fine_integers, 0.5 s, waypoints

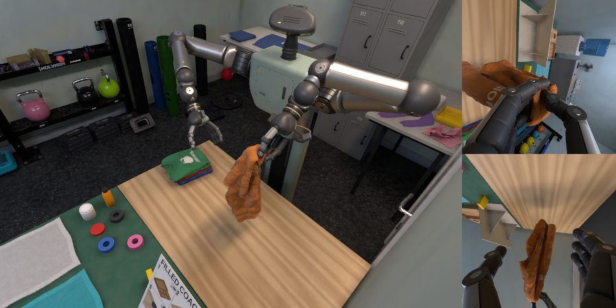R 474 -76 1109, 23 73 -64, -97 12 -22, 110, tips 0 -65 145, 23 63 146, 0 63 147, -23 63 146. L 523 255 1288, 78 -2 -62, 62 0 78, 0, tips 0 10 145, 23 7 143, 0 -7 149, -23 1 144. Base. Camera 1040 601 1824, -55 -51 -66, -70 71 3
47352,-7570,110854,-16168,16552,5110,11035,0,-6488,14493,2303,6292,14644,0,6317,14653,-2303,6278,14646,52293,25547,128771,16922,16714,7931,0,0,969,14528,2303,701,14322,0,-716,14883,-2303,83,14417,0,0,0

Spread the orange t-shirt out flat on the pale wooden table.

47290,-7508,110989,-16177,16543,5108,11068,0,-6537,14465,2303,6274,14610,0,6306,14619,-2303,6260,14612,52342,25315,129031,16869,16623,7989,0,0,-533,13745,2303,696,14334,0,674,14325,-2303,241,14369,0,-3,2
